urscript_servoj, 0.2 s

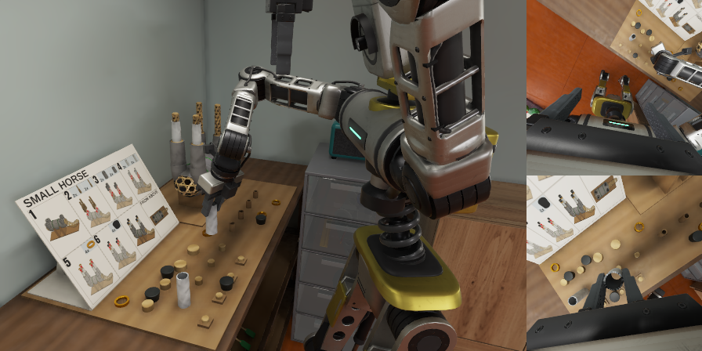R joints 98 36 -112 119 -111 85 129, 413 -164 187, 28 -25 -93, -68 -74 0, 29. L joints 155 21 -100 90 -30 104 -109, 274 56 582, 0 0 -100, 0 -100 0, 110. Torso joints 463. Base. Camera 333 674 648, -6 -92 -40, -100 5 3
servoj([1.7050, 0.6208, -1.9604, 2.0794, -1.9390, 1.4758, 2.2555]) # right
rq_move(188) # right
servoj([2.6973, 0.3750, -1.7495, 1.5733, -0.5191, 1.8183, -1.9006]) # left
rq_move(0) # left
set_torso([0.463])
set_base([0.000, 0.000, 0.0000])

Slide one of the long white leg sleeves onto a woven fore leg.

servoj([1.8129, 0.7694, -1.9573, 2.1741, -1.8723, 1.5041, 2.1680]) # right
rq_move(193) # right
servoj([2.6959, 0.3770, -1.7506, 1.5818, -0.5209, 1.8123, -1.8986]) # left
set_torso([0.465])
set_base([0.000, 0.000, 0.0001])
